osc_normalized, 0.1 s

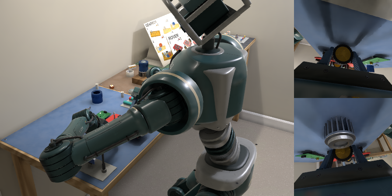R 367 -97 39, 1 71 -71, -100 0 -1, 56. L 367 104 34, 1 -64 -77, 100 0 1, 56. Base. Camera -287 881 745, 46 -75 -47, -85 -52 0

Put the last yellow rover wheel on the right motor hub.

[-0.003, 0.005, -0.007, 0.000, 0.000, 0.000, 0.15, -0.001, -0.010, -0.001, 0.000, 0.000, 0.000, 0.15, 0.000, 0.000, 0.000]
